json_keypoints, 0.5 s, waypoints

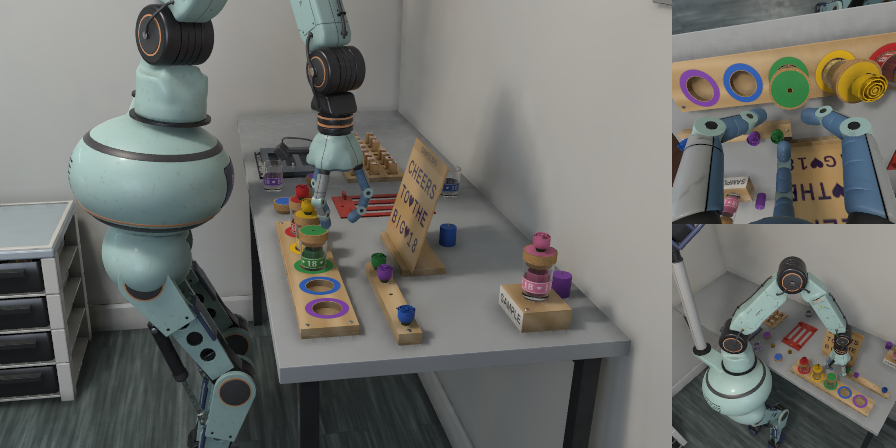R 245 -371 118, 0 0 -100, 60 80 0, 45, tips 0 -31 146, 26 15 145, -26 15 146. Base. Camera 41 -1600 594, 15 92 -37, 99 -16 1
{"arm": {"points": [244.9, -370.5, 237.6, 225.4, -396.9, 117.7, 264.5, -345.0, 117.5], "thumb": [0.0, -31.0, 146.1], "index": [26.5, 15.1, 145.5], "middle": [-26.0, 15.0, 145.6]}, "base": [0.0, 0.0, 0.000]}

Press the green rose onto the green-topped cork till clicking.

{"arm": {"points": [288.2, -385.0, 223.0, 265.6, -400.3, 102.9, 311.7, -369.5, 103.1], "thumb": [0.0, -29.2, 146.3], "index": [25.8, 15.0, 146.5], "middle": [-25.4, 14.6, 146.7]}, "base": [-0.2, -0.1, 0.000]}
